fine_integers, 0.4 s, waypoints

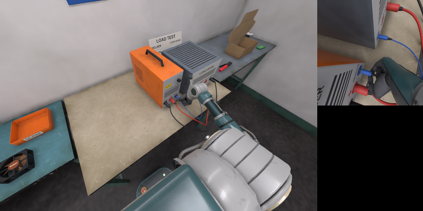R 448 -417 49, 46 61 -65, 4 -75 -66, 0, tips 17 42 106, 19 51 108, 6 46 62, -10 43 56, -22 42 51. Base. Head -32 55. Camera 110 -46 677, 49 -30 -82, -53 -85 0
44762,-41742,4853,-23494,1666,-5859,0,1669,4195,10574,1921,5069,10799,629,4612,6183,-1043,4266,5570,-2192,4206,5086,0,0,0,-5615,9545

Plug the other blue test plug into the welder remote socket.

44122,-41893,5330,-23552,1509,-5848,53,2116,6211,9033,2472,2938,8990,638,4511,6243,-1066,4299,5554,-2120,4121,5146,73,4,28,-5607,9543
